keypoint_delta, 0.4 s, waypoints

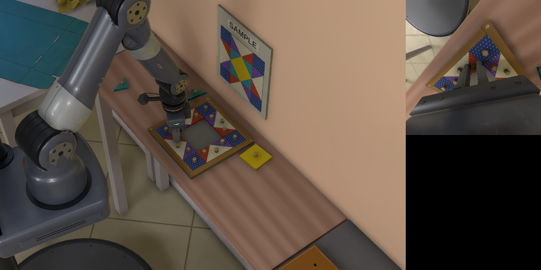R -94 1468 1274, 0 100 0, -16 0 99, 17. Base. Camera 1496, -1 76 65, 100 1 0

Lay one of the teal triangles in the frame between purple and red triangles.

R500492499501500495499500509 B500500500
